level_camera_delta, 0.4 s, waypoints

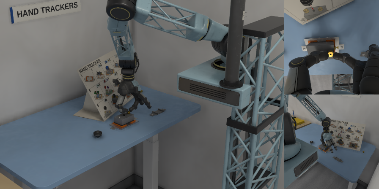R -70 884 1952, 0 100 -1, 75 1 66, 11, tips 0 -21 158, 30 116 164, 0 13 160, -30 115 165. Base. Camera 1791, 0 38 93, 100 0 0

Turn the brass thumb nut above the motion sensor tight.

R499502500500575499489t500508496i500494504m500488494r500494504
